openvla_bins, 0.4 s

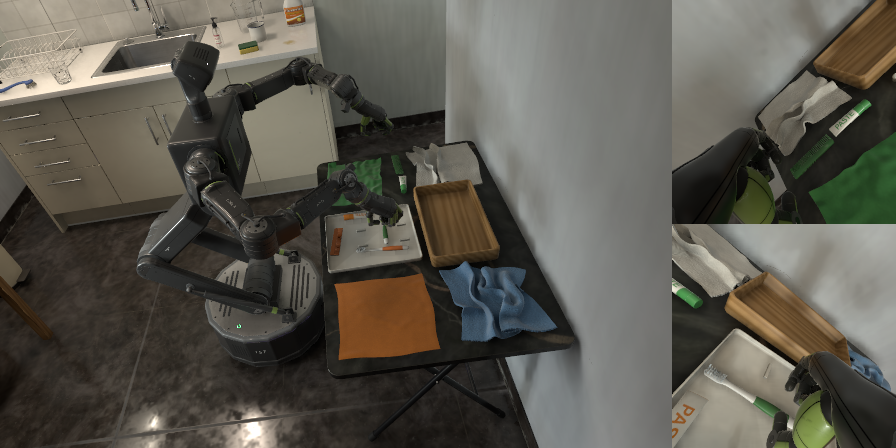R 152 3 1457, 15 74 66, 99 -11 -10, 15, tips 17 25 106, 17 68 107, 6 43 74, -10 40 66, -22 39 59. L 147 -315 1695, 14 73 67, -98 3 17, 23, tips 16 -21 106, 17 -73 108, 6 -43 74, -10 -40 66, -22 -39 60. Base. Camera 1029, -15 -73 -66

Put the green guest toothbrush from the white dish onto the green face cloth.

129 135 134 128 128 128 42 128 128 128 128 128 128 128 128 128 128 128 128 128 128 128 136 130 127 128 125 126 60 128 128 128 128 128 128 128 128 128 128 128 128 128 128 128 128 128 128
